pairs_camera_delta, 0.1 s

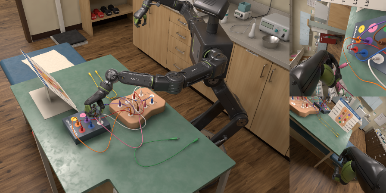R -29 -503 2044, -1 79 62, -76 40 -51, 11, tips 17 28 107, 17 66 108, 6 43 74, -10 40 66, -21 39 60. L -242 105 1361, 8 99 10, 98 -10 15, 0, tips 17 -38 106, 19 -52 108, 7 -45 63, -10 -43 56, -22 -42 51. Base. Camera 1989, 1 -78 -62

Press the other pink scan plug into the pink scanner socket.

R: position x=+0 y=+0 z=+0 thumb thumb_x=+0 thumb_y=+0 thumb_z=+0 index index_x=+0 index_y=+0 index_z=+0 middle middle_x=+0 middle_y=+0 middle_z=+0 little little_x=+0 little_y=+0 little_z=+0 | L: position x=-29 y=-19 z=+25 rotation rx=-6.7 ry=+9.1 rz=+6.9 grip=+1 thumb thumb_x=+1 thumb_y=-7 thumb_z=-4 index index_x=+1 index_y=+7 index_z=-4 middle middle_x=+0 middle_y=+0 middle_z=-1 ring ring_x=+0 ring_y=+0 ring_z=+1 little little_x=+1 little_y=+1 little_z=+0 | base forward=+0 left=+0 turn_left=+0.0
